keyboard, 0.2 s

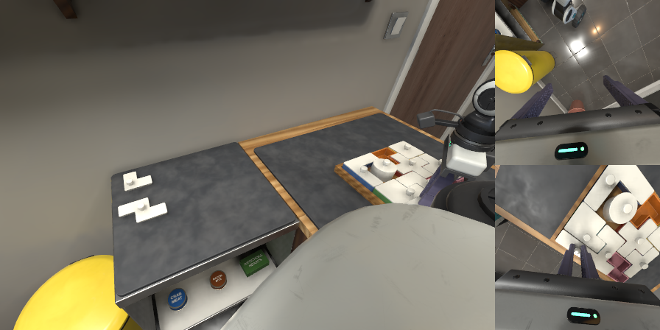R 423 404 360, 5 100 5, 57 -7 82, 16. L -467 352 -223, -1 100 0, 2 0 -100, 128. Base. Head -48 40. Camera 479, 0 64 77, 100 0 0

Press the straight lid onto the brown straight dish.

R> f2 x16
